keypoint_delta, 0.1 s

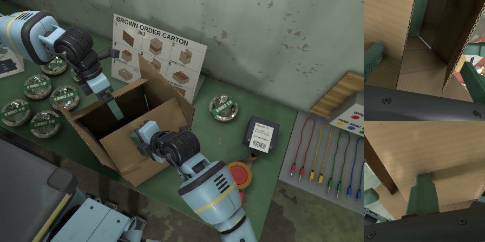R -143 719 268, -67 64 38, 40 74 -54, 0. L -215 684 356, 24 91 -33, 54 -41 -74, 110. Base. Camera 1054, 0 91 41, 100 0 0

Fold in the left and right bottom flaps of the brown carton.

R498527503500502499500502498 L509525489502498496497501503 B500500500
